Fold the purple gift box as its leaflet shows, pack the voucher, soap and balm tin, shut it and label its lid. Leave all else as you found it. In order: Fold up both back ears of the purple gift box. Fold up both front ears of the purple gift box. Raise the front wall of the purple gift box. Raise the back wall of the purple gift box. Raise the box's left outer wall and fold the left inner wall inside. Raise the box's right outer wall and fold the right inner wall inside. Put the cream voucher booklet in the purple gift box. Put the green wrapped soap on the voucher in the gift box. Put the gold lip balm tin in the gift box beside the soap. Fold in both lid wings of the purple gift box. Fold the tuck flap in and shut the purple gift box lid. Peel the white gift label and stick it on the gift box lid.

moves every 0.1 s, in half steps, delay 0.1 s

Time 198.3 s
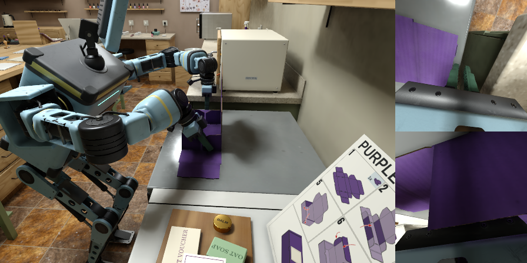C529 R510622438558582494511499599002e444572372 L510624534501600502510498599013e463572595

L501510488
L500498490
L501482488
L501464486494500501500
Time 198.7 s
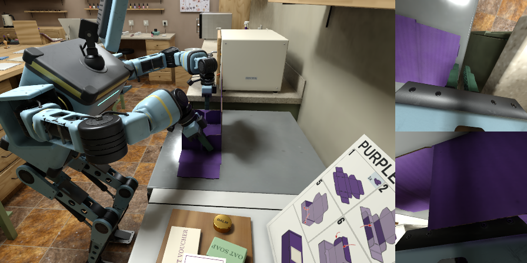C529 R510622438558582494511499599002e443572372 L510624534500600502510498599013e464572595

L499458482492500501500
L499470482
hold
L502510501
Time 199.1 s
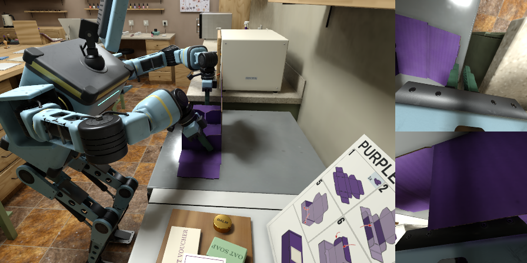C529 R510622438558582494512499599002e443572372 L510616532500600500509500600013e464570594

L503530512500502500500e491506511
L503542512
L501538506500500500500
L501524496
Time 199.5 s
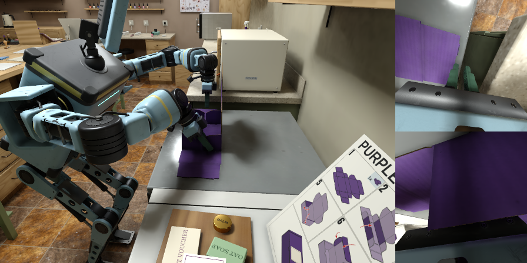C529 R510622438558582494512499599002e444572372 L510623534500600500510500599014e463572596

L501508488
L503494487497500500500
L501484488
L500470484492500501500
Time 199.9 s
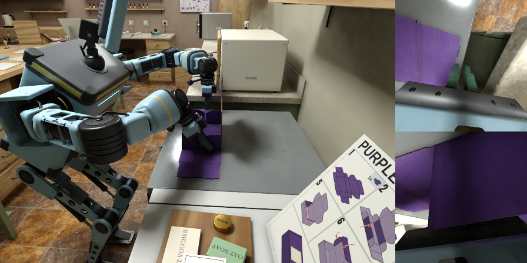C529 R510622438557582494512499599002e443572372 L510623533500600499509501600013e463572596

L499462482489502501500
L499456479484502500500
L498452473480500502500
L499450469478500503500e495488503
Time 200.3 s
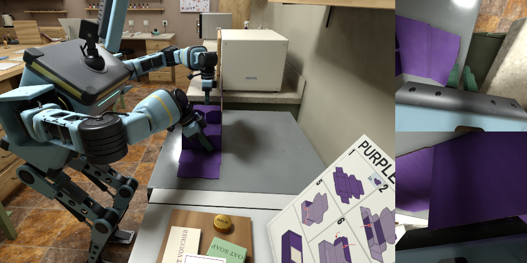C529 R510622438558582494512499599002e443572372 L510615531500600491510509599013e462570596

L499452466476500502500e497486500
L498454463473500502500
L498456460472500503500
L497458455475500503500
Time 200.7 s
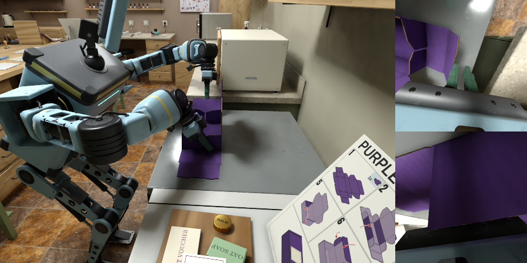C529 R510622438558582495511498599002e443572372 L509604524498596474510526596014e462568596

L498460448480500502500
L497464442484500500500
L498470440489500501500
L496478436e520480465
